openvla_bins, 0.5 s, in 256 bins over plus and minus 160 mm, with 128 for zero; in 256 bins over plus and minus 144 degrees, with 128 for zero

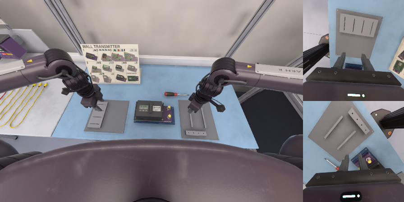R 231 47 579, -1 49 87, -67 65 -37, 27. L -288 21 569, 1 49 87, -1 -87 49, 50. Base. Head 0 60. Camera 691, 0 -49 -87

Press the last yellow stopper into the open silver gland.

129 127 128 128 128 128 64 128 128 128 128 128 128 115 128 128 128 128 128
